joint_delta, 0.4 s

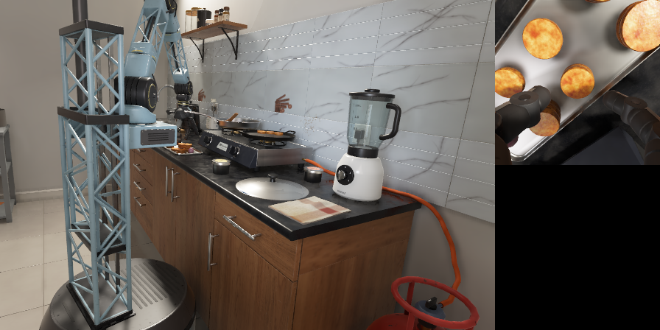R joints -45 30 -7 119 6 31 4, 499 355 885, 1 0 -100, 86 50 1, 58, tips 0 -42 176, 30 124 158, 0 39 178, -30 124 157. Torso joints 481. Base. Camera -464 -1168 1157, 68 69 -23, 72 -69 7

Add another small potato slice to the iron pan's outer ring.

R502516504499503486499494t500505500i500500500m500496500r500500500
